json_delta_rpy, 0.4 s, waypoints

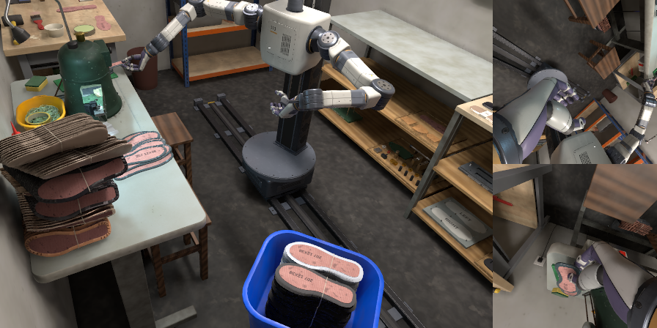R 571 -652 791, 77 -64 -4, 4 11 -99, 0, tips 15 38 124, 21 51 126, 4 53 124, -13 48 121, -28 49 110. L 436 231 919, -38 -92 -1, -17 6 98, 40, tips 15 -19 124, 21 -74 126, 4 -74 125, -12 -75 121, -28 -76 109. Base. Camera 1526 1001 1706, -59 -48 -65, -67 74 6

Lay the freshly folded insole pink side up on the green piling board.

{"right": {"position": {"x": 0.7, "y": 0.6, "z": -1.3}, "thumb": {"thumb_x": 2.2, "thumb_y": 15.9, "thumb_z": -5.9}, "index": {"index_x": -0.6, "index_y": -6.4, "index_z": -3.2}, "middle": {"middle_x": 0.5, "middle_y": -3.0, "middle_z": -1.2}, "ring": {"ring_x": 0.0, "ring_y": 0.1, "ring_z": -0.1}, "little": {"little_x": 0.1, "little_y": 0.0, "little_z": 0.0}}, "left": {"position": {"x": -0.2, "y": 0.1, "z": 0.1}, "grip": 0.41, "thumb": {"thumb_x": -0.1, "thumb_y": 0.5, "thumb_z": -0.4}, "index": {"index_x": 0.0, "index_y": -0.3, "index_z": -0.2}, "middle": {"middle_x": -0.5, "middle_y": 0.1, "middle_z": -0.3}, "ring": {"ring_x": 0.2, "ring_y": 0.2, "ring_z": -0.2}, "little": {"little_x": -0.1, "little_y": -0.2, "little_z": -0.3}}, "base": {"forward": 0.1, "left": 0.2, "turn_left": 0.0}}
